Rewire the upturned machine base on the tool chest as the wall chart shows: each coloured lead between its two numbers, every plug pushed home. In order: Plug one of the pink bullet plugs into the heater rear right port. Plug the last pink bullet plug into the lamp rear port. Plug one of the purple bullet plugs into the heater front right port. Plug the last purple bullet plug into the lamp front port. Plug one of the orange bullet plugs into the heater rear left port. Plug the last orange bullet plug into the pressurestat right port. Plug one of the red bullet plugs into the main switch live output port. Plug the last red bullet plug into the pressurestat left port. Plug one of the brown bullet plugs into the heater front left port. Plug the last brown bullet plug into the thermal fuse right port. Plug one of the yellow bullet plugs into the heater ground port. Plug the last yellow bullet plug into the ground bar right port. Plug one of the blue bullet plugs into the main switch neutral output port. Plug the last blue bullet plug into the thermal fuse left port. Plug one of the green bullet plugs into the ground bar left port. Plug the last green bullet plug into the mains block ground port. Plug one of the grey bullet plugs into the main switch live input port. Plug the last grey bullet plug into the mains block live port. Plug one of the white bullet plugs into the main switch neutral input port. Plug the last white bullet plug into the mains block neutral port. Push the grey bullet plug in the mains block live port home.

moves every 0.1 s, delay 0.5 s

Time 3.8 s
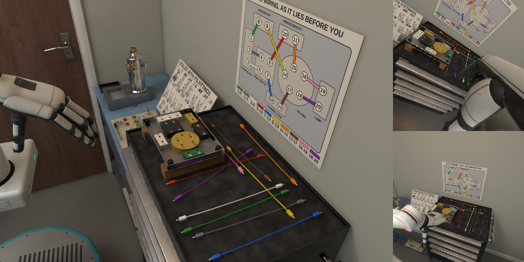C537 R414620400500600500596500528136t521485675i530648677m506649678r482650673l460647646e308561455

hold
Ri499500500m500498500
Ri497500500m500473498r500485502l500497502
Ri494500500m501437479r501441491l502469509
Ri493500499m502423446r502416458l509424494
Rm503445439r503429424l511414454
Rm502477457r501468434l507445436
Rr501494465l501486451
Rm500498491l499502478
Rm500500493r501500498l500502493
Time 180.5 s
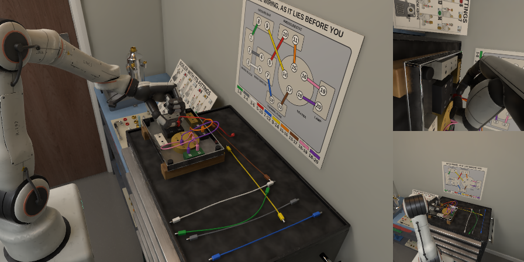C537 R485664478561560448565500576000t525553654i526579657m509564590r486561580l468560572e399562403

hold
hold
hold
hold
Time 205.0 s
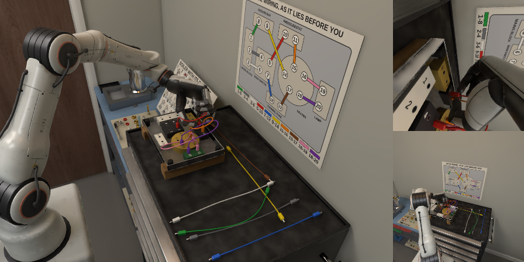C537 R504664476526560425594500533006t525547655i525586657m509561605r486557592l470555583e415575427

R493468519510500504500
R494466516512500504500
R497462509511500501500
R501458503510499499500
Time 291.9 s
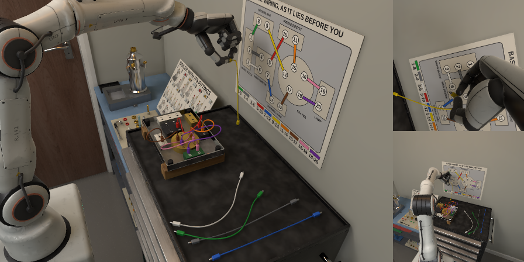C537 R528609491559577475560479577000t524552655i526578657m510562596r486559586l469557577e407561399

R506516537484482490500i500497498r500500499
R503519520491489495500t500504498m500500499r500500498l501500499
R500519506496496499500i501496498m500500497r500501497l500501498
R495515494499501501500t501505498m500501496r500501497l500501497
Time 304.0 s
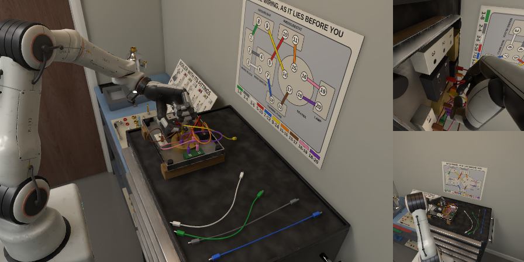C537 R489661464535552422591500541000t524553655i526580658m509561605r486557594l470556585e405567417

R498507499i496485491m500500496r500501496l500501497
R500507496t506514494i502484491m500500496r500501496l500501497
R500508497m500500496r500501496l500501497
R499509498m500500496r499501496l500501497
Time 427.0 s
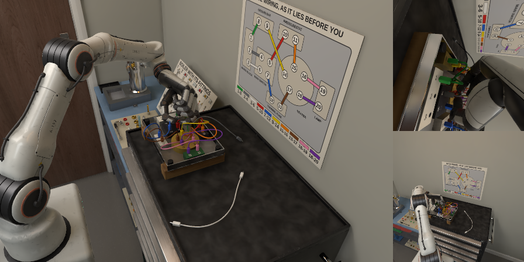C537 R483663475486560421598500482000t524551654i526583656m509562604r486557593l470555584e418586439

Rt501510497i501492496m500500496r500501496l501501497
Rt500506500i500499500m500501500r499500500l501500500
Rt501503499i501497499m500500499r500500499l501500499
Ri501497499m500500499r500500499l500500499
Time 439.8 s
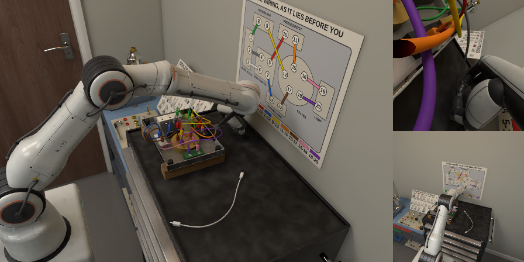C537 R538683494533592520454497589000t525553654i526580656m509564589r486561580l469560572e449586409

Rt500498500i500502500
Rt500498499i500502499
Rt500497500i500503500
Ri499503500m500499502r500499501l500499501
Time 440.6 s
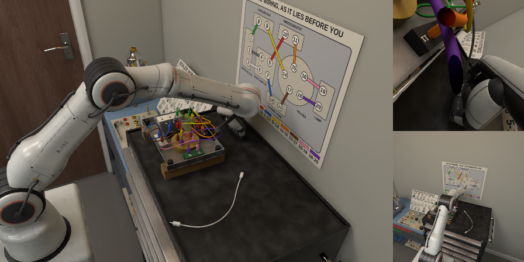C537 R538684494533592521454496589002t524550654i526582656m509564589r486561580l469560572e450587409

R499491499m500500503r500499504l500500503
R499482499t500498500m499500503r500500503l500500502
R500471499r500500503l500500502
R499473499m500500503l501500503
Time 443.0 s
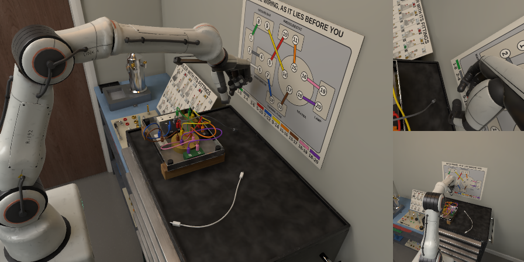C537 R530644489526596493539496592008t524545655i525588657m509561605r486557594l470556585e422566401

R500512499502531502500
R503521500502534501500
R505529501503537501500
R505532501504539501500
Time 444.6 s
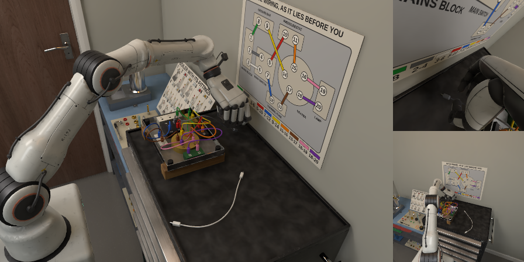C537 R533675491502600498571497430008t524545655i525588657m509561605r486557594l470556585e437593433

R500500499t500502500i500498500
R503505500500496500500t500502499i500498499l500500499
R506511502500491500500t500501500i500498500l500499500
R505514501500493500500i500499499
R502513500t500503499i500497499m500500497r500501498l500500498
R501507499t500499500i500499500m500501500r500501500l501500500
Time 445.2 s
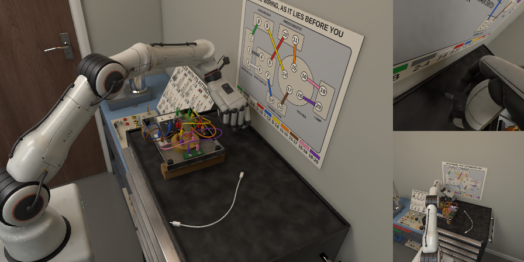C537 R533677491503600498569496428008t524545655i525588657m509561605r486557594l470556585e438596435

Rt500502499i500498499m500500499r500500499l500501499
Rt500500501i500500501m500500502r500500501l500500501
hold
hold
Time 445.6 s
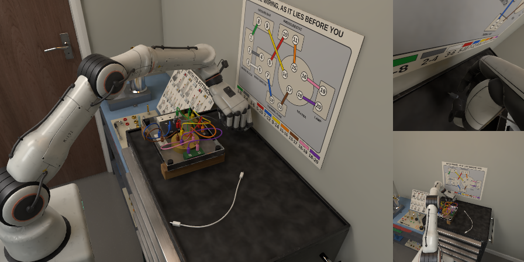C537 R535681492503600497575496434006t524547654i525586656m509561605r486557594l470555585e439596435

hold
R500499499500499500500
hold
R499499498
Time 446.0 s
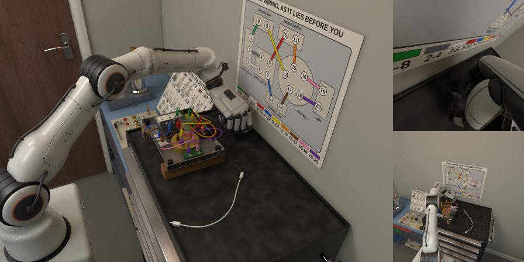C537 R535683492503600498575496434003t524548654i525585656m509561605r486557593l469556584e439597435

hold
hold
hold
R500500499
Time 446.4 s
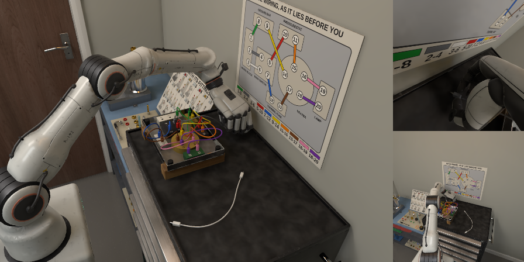C537 R536683492503600497576496435004t525548655i525585657m509561605r486557593l469555584e439597435

R500501499t500503500i500497500
Rt500505500i501495500
Ri501495500
R499499498t500504500i501494500
Rt500499499i500498499
Rt500502498i500496497m500500498r500500498l501500498
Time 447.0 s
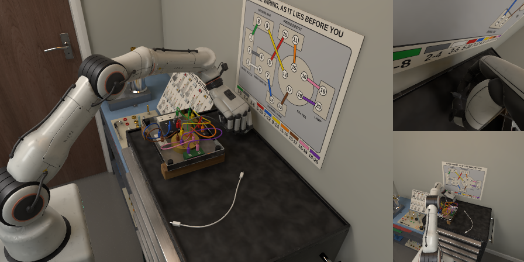C537 R536683492503600498576496435004t525548655i525585657m509561605r486557593l469555584e439596435

Rt501505497i501495496m500499495r500500496l501501496
Rt501507498i501494497
Rm500500495r500500496l501501496
R499496499m500500495r500500496l501501497
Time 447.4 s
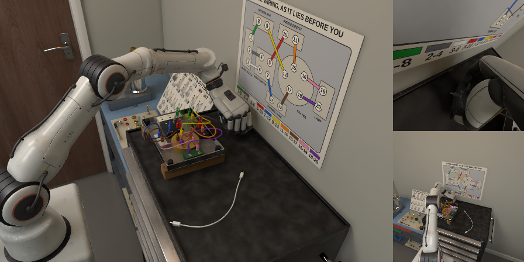C537 R536684492503600498576496435000t524552655i526581658m509561605r486557593l469555584e439597435

R499492499r500500496l501501497
R500489499m500500496r499501496l500501497
R500487498m500500496r499501496l500501497
R500485498
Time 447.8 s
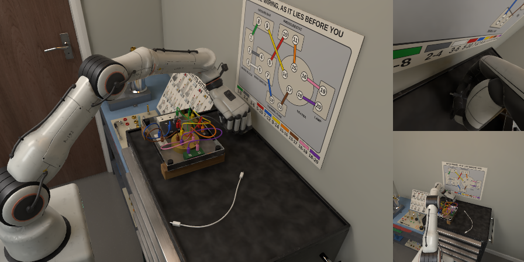C537 R536684492503600498576496435000t524553654i526579656m509561601r486557590l470556581e439596435

R500484499m500501496r500501496l500501497
R499489499
hold
Rm500502498r499502499l500501499
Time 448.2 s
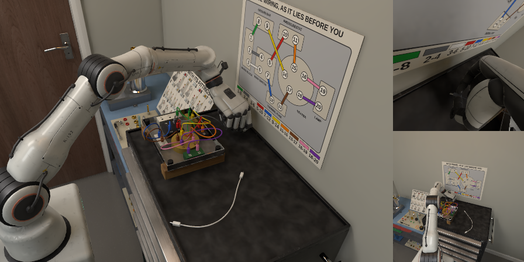C537 R535681492503600498576496435000t524553654i526580656m509561596r486558585l470557577e439596435

hold
R499496498
R496483499499497501500
R491466499498493502500t501505498r500501499
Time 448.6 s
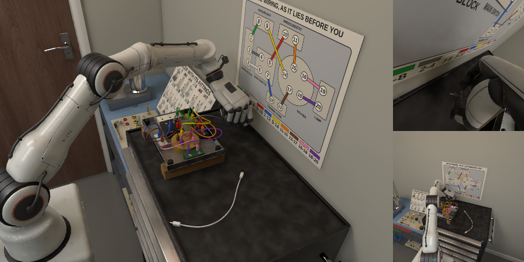C537 R536676492503600498576496435000t524553654i526580656m509562591r486558581l469559574e438595434

R487452499495486504500t501504498i501495498
R486448499492480506500
R487445501489474506500
R486445501487470506500
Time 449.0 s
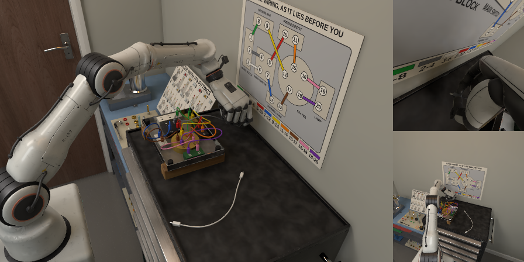C537 R535675492503600497576496435000t524553654i526580656m509564589r485560580l469560573e438594434

R482445501485467505500
R477448500484465503500
R468458501484465500500
R459467501484465498500
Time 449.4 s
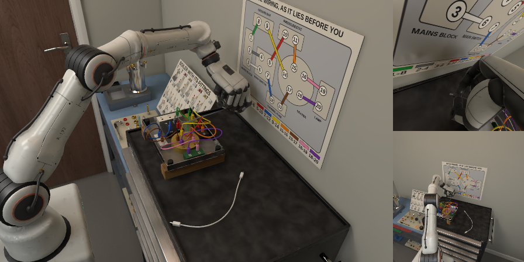C537 R530657492498599490588497452000t524553654i526579657m509564589r486561579l469560572e433587430

R452480501485465496500
R448489501486465494500
R446498501487467493500
R445503501488467492500
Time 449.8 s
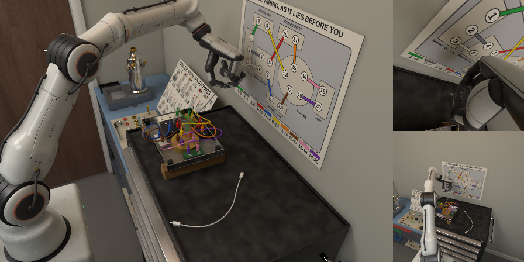C537 R523634492502594467600498500000t524553654i526579657m509564589r486561579l469560572e425579425

R446513500490468491500
R450523499492470490500
R464537499494474491500
R478550499496477492500
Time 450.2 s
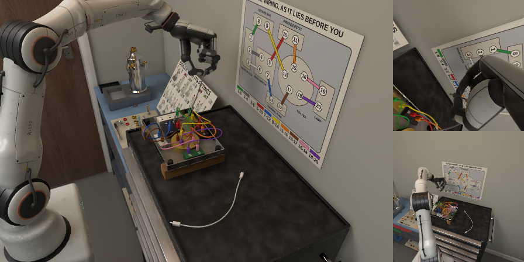C537 R505623492531583454585498553000t524553654i526579657m509564589r486561579l469560572e408565410

R491554499498485496500
R497552498499493499500
R500545498
R501534499
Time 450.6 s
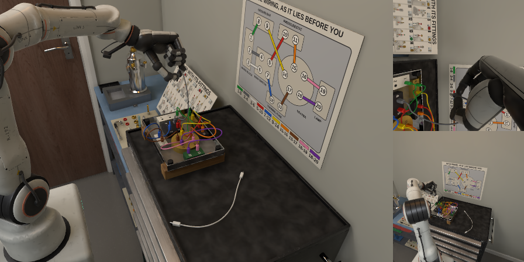C537 R483627493564568464550499587000t524553654i526579656m509564589r486561579l469560572e395559390

R500520499
hold
hold
hold
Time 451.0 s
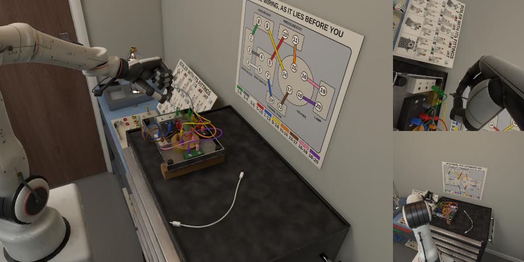C537 R477649494578559478527500596000t524553654i526579656m509564589r486561579l469560572e393558388

hold
hold
hold
R501500499
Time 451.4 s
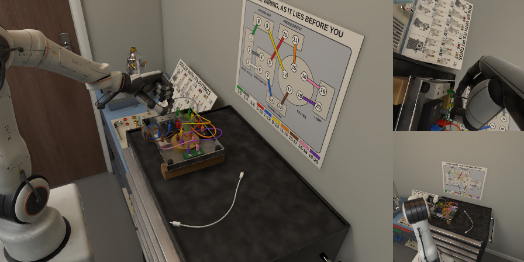C537 R478659494577560478527500596000t524553654i526579656m509564589r486561579l469560572e395559393

hold
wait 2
R501505499t501505498m500500501l501499500
R501511499t502508497i501492496r500500501l501499501
R501511499t502510496i502490495
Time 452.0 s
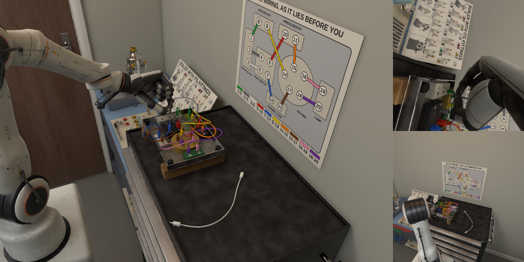C537 R478659494577560478527500596000t524553654i526579656m509564589r486561579l469560572e395559393

R500506499r500501500
R500503499m500500499l500500499
R499501499i501490495
R499501498
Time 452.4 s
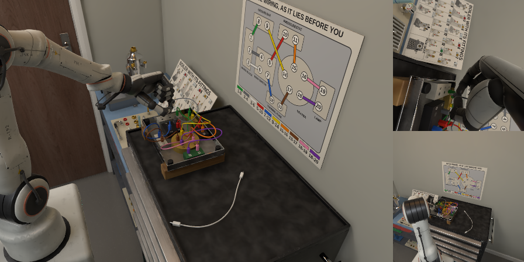C537 R478661495577560478527500596000t524553654i526579656m509564589r486561579l469559572e395559394

R498501498
R498500498
R498501498
R498501498
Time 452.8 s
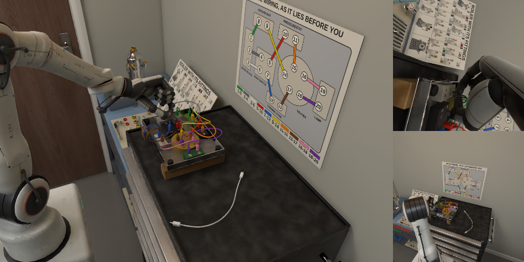C537 R478664495577560478527500596000t524553654i527579656m509564590r486561580l469559573e396560396

R498502498
hold
hold
R500501498
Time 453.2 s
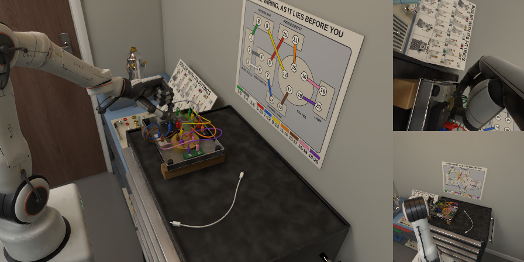C537 R477664495577560478527500596000t524553654i526579656m509564589r486561580l469559572e396560396

hold
Rt502512494i502488493m500500501
R501503497t504519491i504482489l501500501
R502505496t504521489i504480487l501500500
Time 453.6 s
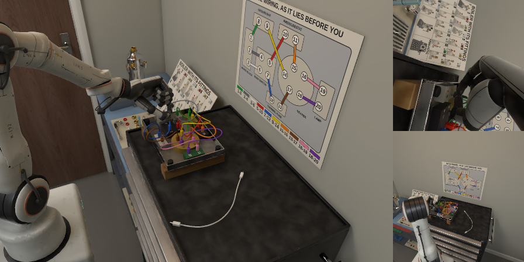C537 R477664495577560479527500596000t524553654i526579656m509564589r486561580l469559572e396560396

R501506495
R500507495m500500499
R500507496
R501507496t504519490
R501506496
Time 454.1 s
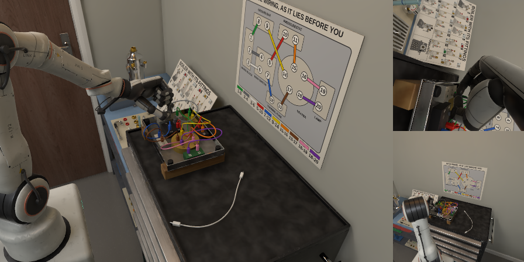C537 R477664495577560479527500596000t524554654i526579656m509564590r486561580l469559572e396560396

R500504496
R499503496
R499501496
hold
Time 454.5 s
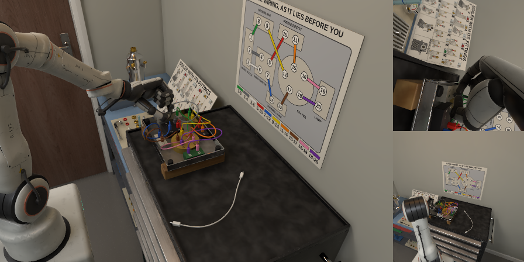C537 R477666494577560479527499596000t524555654i527579656m509564589r486561580l469559572e396560397

hold
R499504495
R499507494
R500508494t504518491i503480488
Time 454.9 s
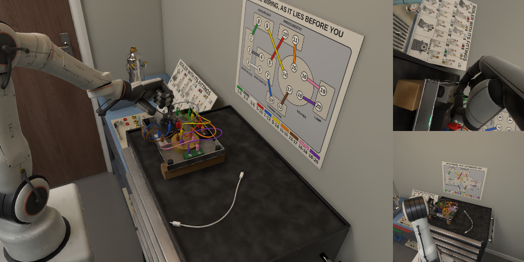C537 R477666494577560479527500596000t524555654i527579656m509564589r486561580l469559572e396560397

R501508495t503518491i503480489
R501508495
R500508495
R500506495
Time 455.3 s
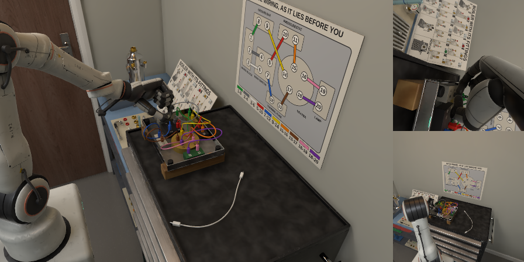C537 R477666494577560479527499596000t524555654i527580656m509564589r486561580l469559572e396560397

R500505495
hold
R500505495t504517491i504481489
hold
hold
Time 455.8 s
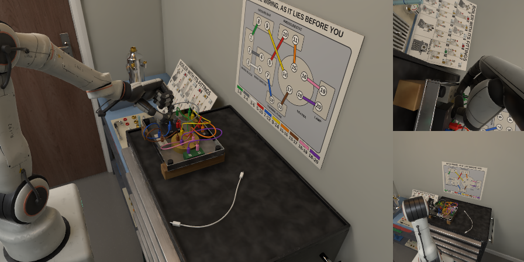C537 R477666494577560479527499596000t523555653i526580656m509564589r486561580l469559572e397560397

Rt502509496i502490495
Rt500500501i500499500
Rt500499500i500501500
Rt500498500i500501500
Rt500497500i500501500
Rt500497500i500501500
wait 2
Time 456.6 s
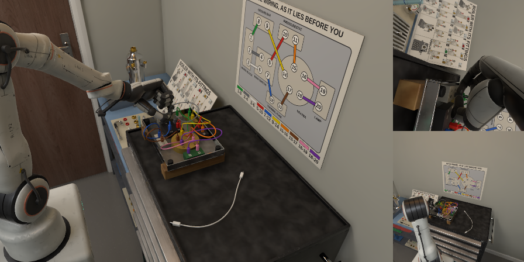C537 R477666494577560479527499596000t523555653i526581656m509564589r486561580l469559572e396560397

R501496499
R503484500
R504480501t502504501i500501500m499498517r500496514l501496512
Ri500501500
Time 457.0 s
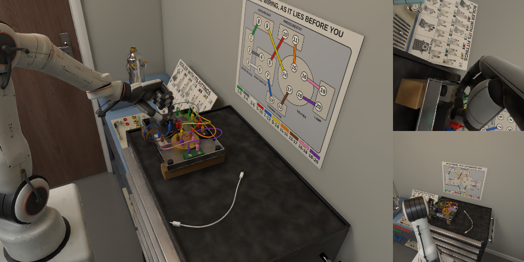C537 R477667494577560479527500596000t523552654i525584656m509564589r486561580l469559572e396560397

Rt502504501l501498510
R500499499t500503500
Rt500503500
Rt500503500
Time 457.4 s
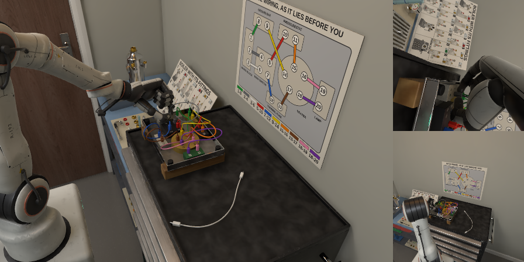C537 R477666494577560478527500596001t523551654i525585657m509564589r486561580l469559572e396560396

Rt500499500
Rt501504497i501494497m500500498r500500498l500500499
Rt501511493i502487494m500500496r500500496l501500496
Rt502518490i503482491m501500495r500500496
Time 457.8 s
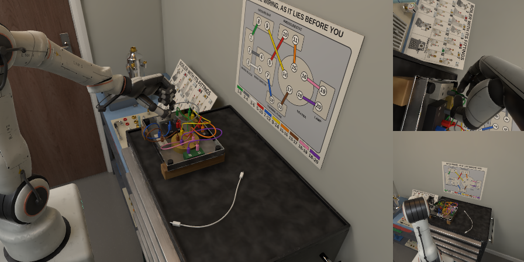C537 R478662494577560478527500596000t525556655i525586657m508561605r486557594l470555585e396559395

Rt503518490i503484492m501500495r500500496l501501496
Rt503519490m500500495r500500496l501501496
R500500499t503519489i503484491m500500496r500500496
R500503499t503520489i503483491m500500496r500501496l500501497
R501506499t503520488m500500496r500501496l500501497
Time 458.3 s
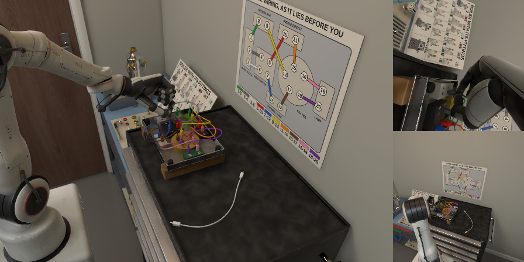C537 R478662494577560478527500596000t525558654i526581654m509561602r486557591l470555582e396559394

R503508499
R503510498i496482489m500501496r500501496l500501497
R501511497
R501510496
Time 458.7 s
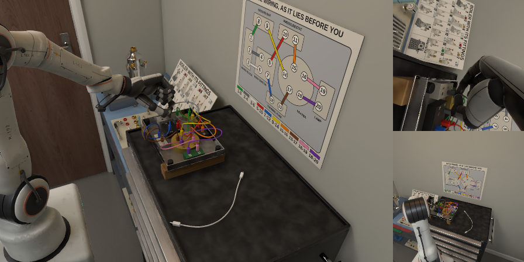C537 R478662494577560479527500596000t524558654i526581655m509562596r486557586l470557578e396559394

R501508496m500502498r499502498l500501499
R502507496
R502507497
R502506498
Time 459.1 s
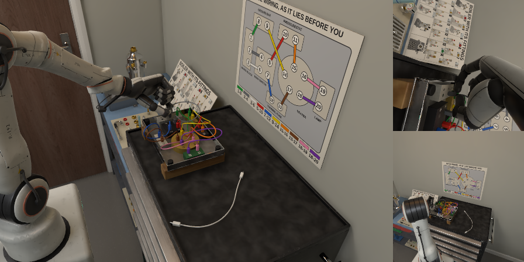C537 R478662495577560479527499596000t521558654i534581656m509562592r486558583l470558575e396559395

R501503498
R501502498
hold
hold
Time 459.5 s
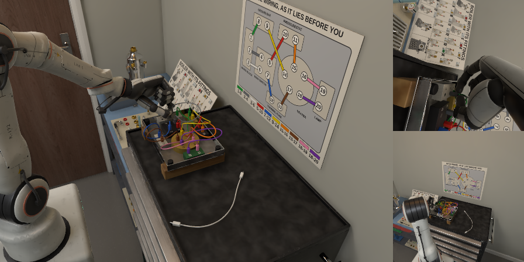C537 R478663494577560479527499596000t519558654i530581656m509564589r486560580l469559573e396559396

R501504498
R501506498t508519489i499483491r500501499
R501507498
R501507498
Rt508518490i503484491
